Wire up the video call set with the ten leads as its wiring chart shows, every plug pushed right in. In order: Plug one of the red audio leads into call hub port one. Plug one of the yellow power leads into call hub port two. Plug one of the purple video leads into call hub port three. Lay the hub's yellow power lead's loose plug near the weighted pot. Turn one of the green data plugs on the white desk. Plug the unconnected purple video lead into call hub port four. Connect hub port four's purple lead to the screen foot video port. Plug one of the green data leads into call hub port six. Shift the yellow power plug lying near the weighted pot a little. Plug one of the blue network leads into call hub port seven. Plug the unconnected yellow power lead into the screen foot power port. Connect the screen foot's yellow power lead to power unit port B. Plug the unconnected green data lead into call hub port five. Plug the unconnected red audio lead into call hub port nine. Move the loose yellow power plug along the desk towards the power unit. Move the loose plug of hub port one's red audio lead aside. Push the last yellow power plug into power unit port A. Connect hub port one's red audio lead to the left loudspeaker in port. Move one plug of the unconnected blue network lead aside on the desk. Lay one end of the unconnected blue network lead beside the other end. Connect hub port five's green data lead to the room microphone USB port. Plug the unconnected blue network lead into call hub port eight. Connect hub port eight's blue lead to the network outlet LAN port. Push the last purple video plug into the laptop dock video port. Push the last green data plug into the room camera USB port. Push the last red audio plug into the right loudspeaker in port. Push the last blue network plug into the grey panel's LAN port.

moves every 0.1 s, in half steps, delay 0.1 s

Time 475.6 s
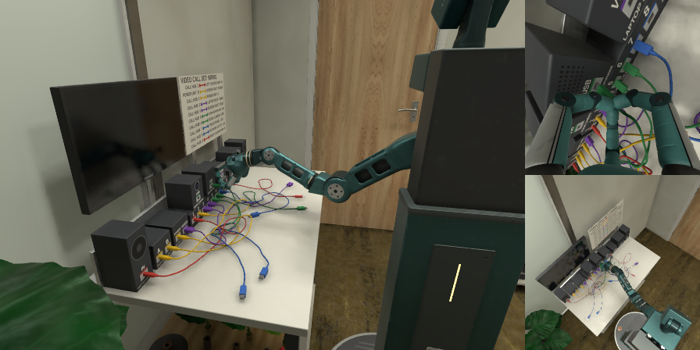C521 R459612516437577511572564473001t500494634i508505637m491505637e563596474

R493502501
R492498503
hold
hold
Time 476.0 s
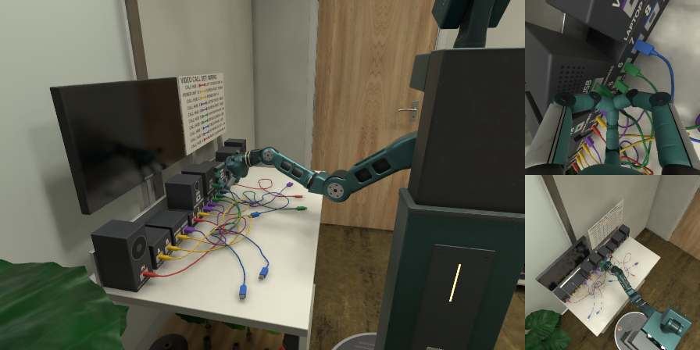C521 R458613516437577510573563473001t500494634i508505637m491505637e563596474

hold
R495498502t500511492i480488482m519489483
R494498504i479488481m519489482
hold
R489498503t500512491
R484498505
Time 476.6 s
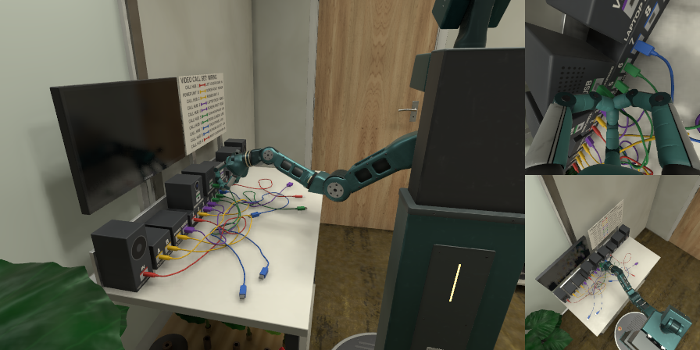C521 R458612516437577510573563473001t500494634i508505637m491505637e563595474

R482498504
R479498505
R479502505
R482498504
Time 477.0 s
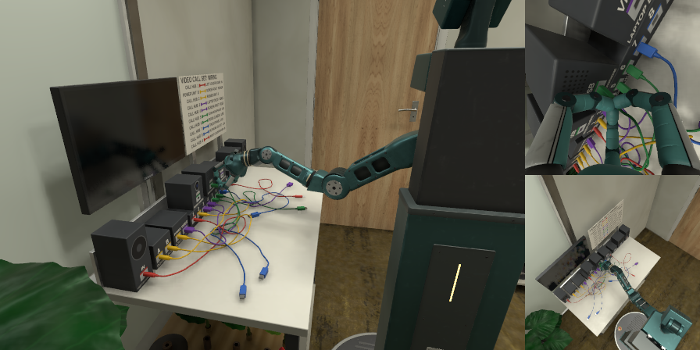C521 R456613517437577510573563473001t500495634i509505637m491505637e561593475

hold
hold
hold
R490498502t500511492
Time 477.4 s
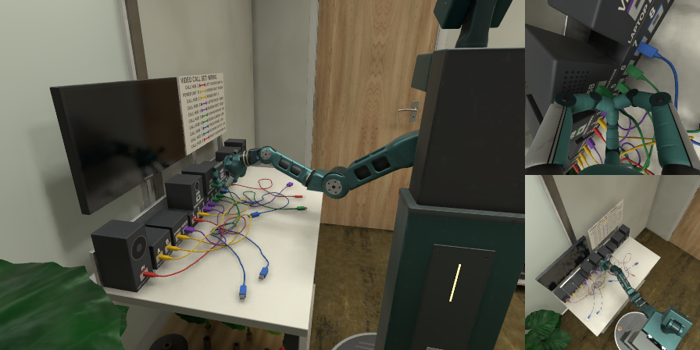C521 R456612517437577510573563473001t500495634i509505637m491505637e561593475

R497498501t500506495i485491486m514492487
R497500501t500495500i497499495m503499495
Rt500487503i507504499m494503499
Ri508505500m493504500
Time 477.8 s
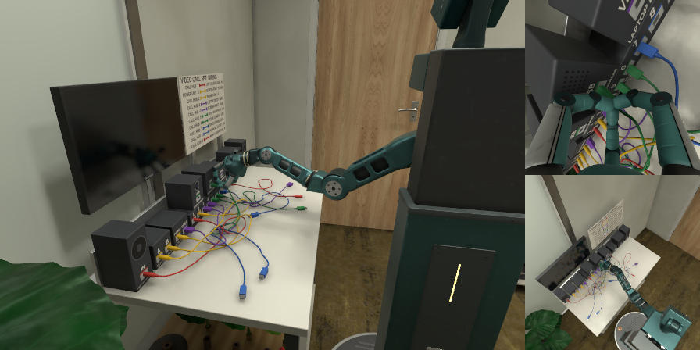C521 R456613517437577510573563473003t500492633i509505636m490506635e562594474

Rt500490503i509505501m492505502
Rt500497501i504502501m496502501
R502500501t500499500
R504496500m501500500
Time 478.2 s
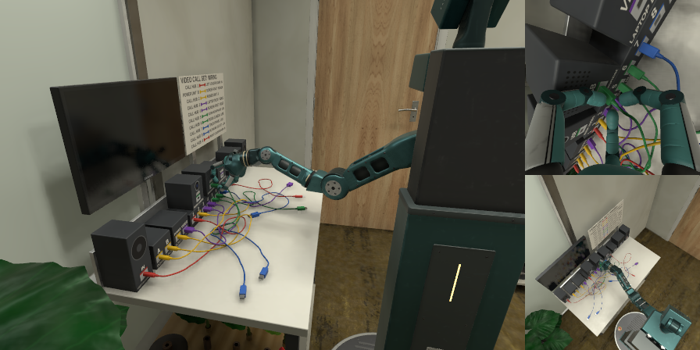C521 R456612517437577511572564473022t500481637i517510636m483510637e561594474

R510490498
R520484497i499500500
R530478493
R549474487
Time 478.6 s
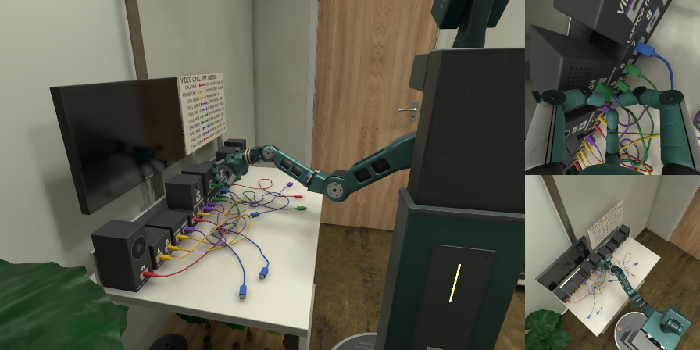C521 R459610516437577511572564473022t500481637i517510636m484509636e563595474

R566476484
R571478484
R568482485
R551488488
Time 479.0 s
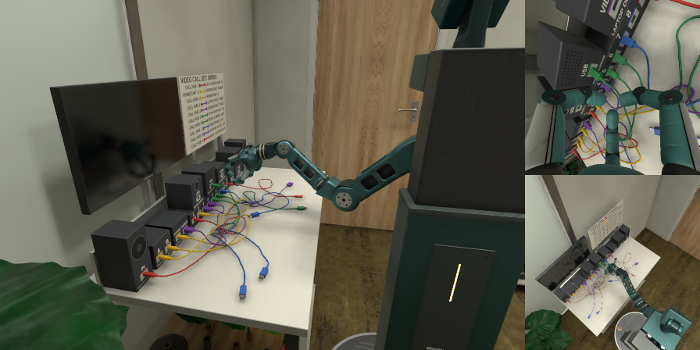C521 R473604513436576511572564473021t500481637i516509636m484509636e570603472

R533492492
R515496497
hold
hold
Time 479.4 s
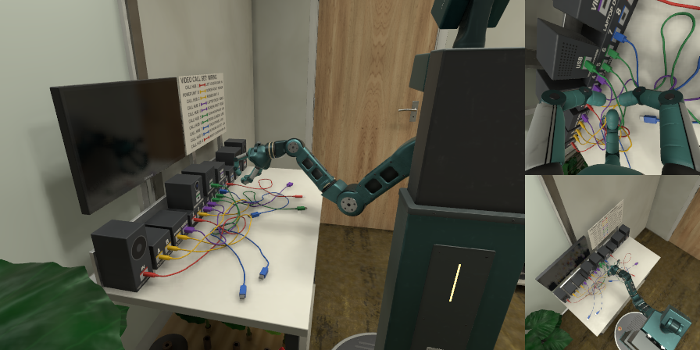C521 R479603511437577511572564473021t500481637i516509636m484509636e575607471

hold
B504500500
B516500500
B532500500
B544500500
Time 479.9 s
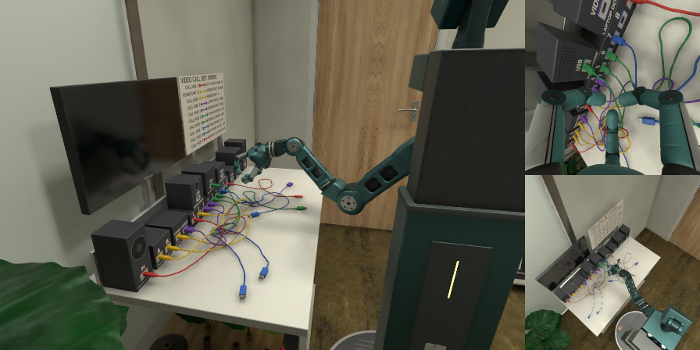C521 R480603515437577511573564474021t500481637i516509636m484509636e575607474

B548500500
B544500500
B533500500
B517500500
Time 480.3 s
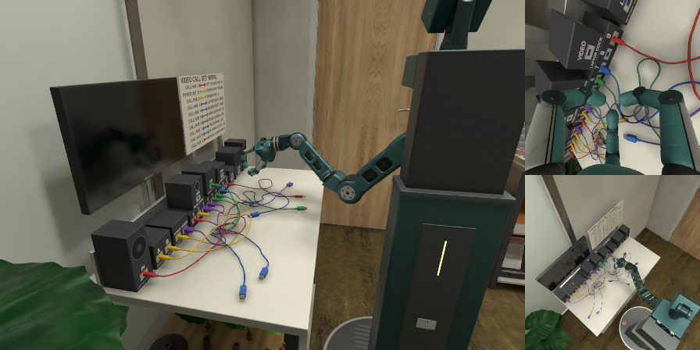C521 R485603536437577510572564473021t500481637i516509636m484509636e580607492

hold
hold
hold
hold
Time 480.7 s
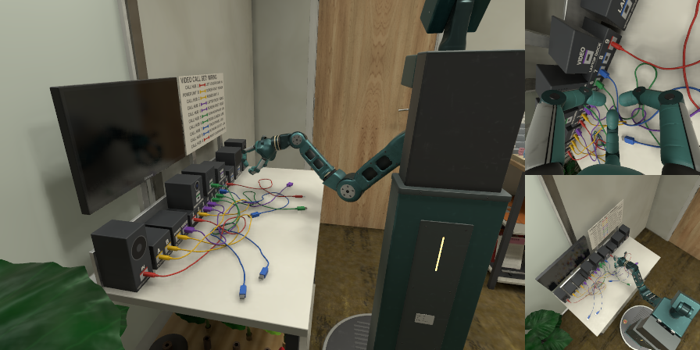C521 R485603537437577511573564474021t500481637i516509636m484509636e581607497

hold
hold
hold
hold
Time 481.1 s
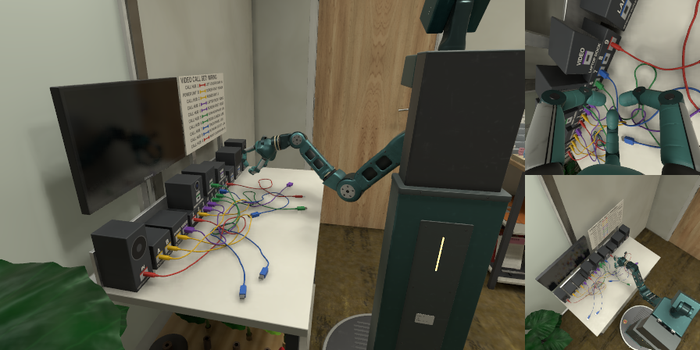C521 R485603537437577511572564473021t500481637i516509636m484509636e581607497

hold
R501500485500494500500
R501500462500486500500
R502502434502476501500
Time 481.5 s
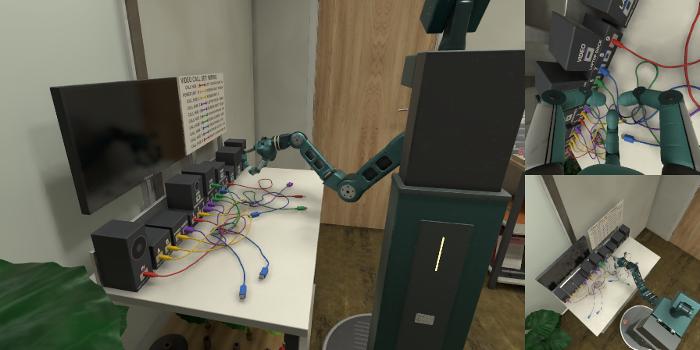C521 R485603535436577509573564476021t500481637i516509636m484509636e581607496

R503504410503468499500
R503504398503464499500
R502508395502462501500
R503510394502462501500
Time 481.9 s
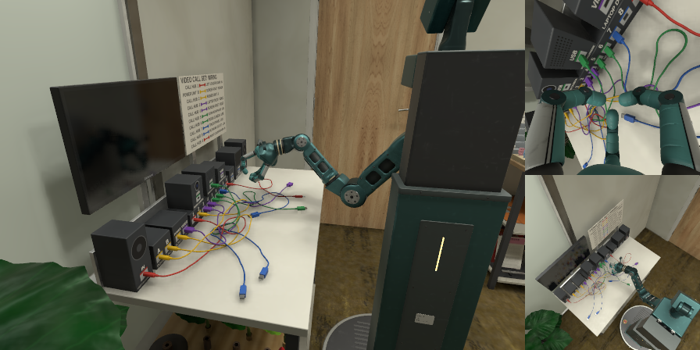C521 R486604514436577495577564495021t500481637i516509636m484509636e582610492

R504510392502460501500
R503510394502460501500
R502512395503462499500
R502514395501462498500
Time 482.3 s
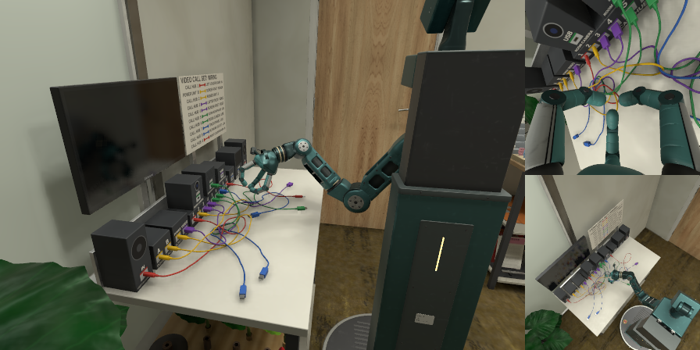C521 R486606490440577478574564519021t500481637i516509636m484509636e583612486

R501516397500462500500
R502516400502464501500
R501516402502464501500
R501518402502464501500
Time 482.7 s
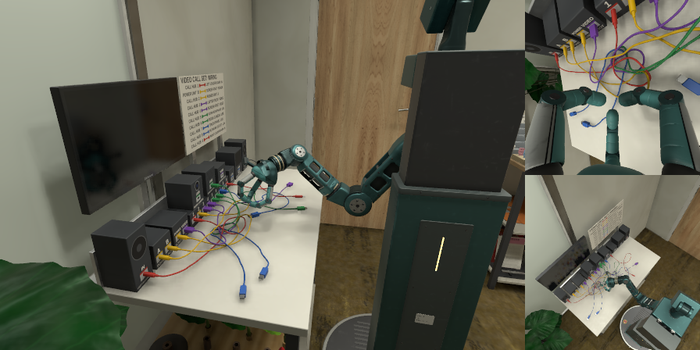C521 R487610467448577464566563540021t500481637i516509636m484509636e582612481

R501518402503464499500
R502520400501464498500
R501522397500464500500
R501524397502464501500
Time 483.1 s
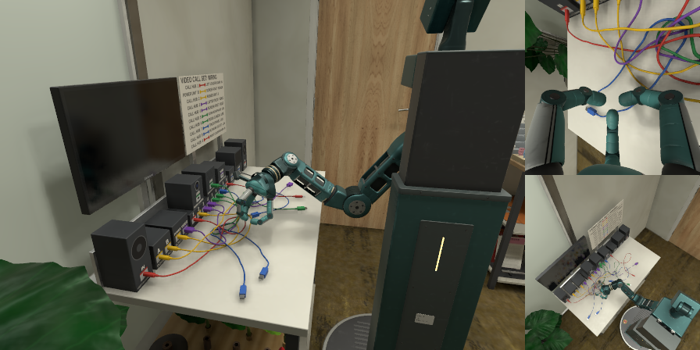C521 R487614445460578452553562558021t500481637i516509636m484509636e578611475

R502524400502462501500
R501524402502464501500
R501526402502466501500
R500526403503466499500
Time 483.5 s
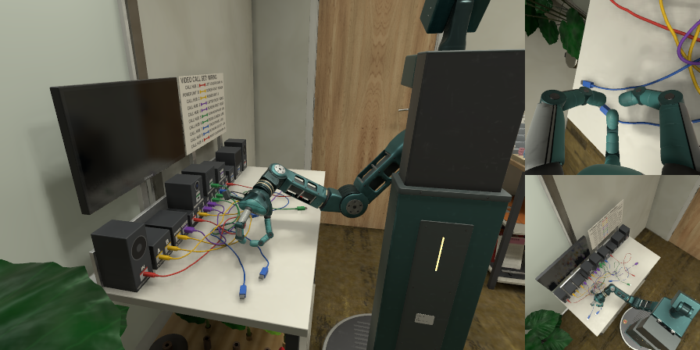C521 R487620422474579445534561571021t500481637i516509636m484509636e572607468

R500526408503468499500
R501520431500476500500
R502514456500484500500
R501506480
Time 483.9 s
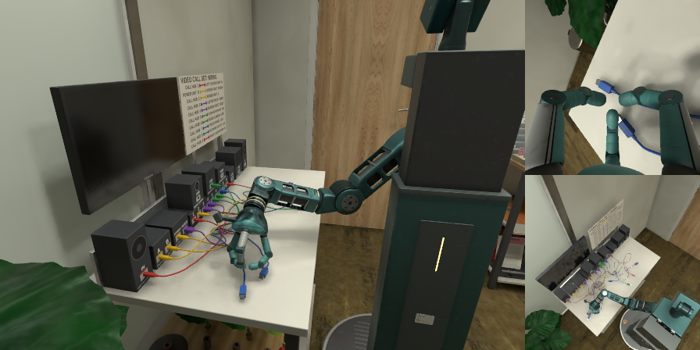C521 R488625405486580441519560578021t500481637i516509636m484509636e564600461

R500500496499498502500
hold
hold
R497508492500502500500
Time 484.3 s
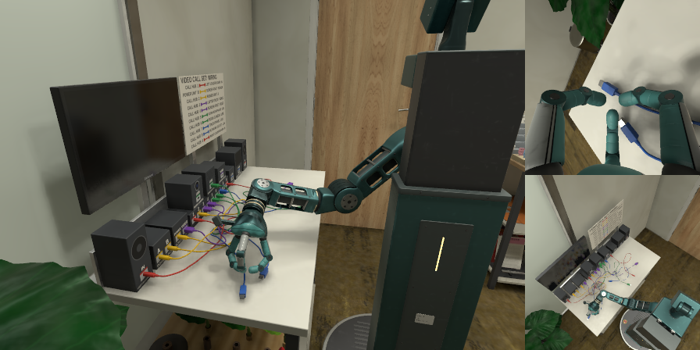C521 R488625403487580441517561578021t500481637i516509636m484509636e563598459

R497518485
R497528480501504498500
R497532480
R497526487502502501500
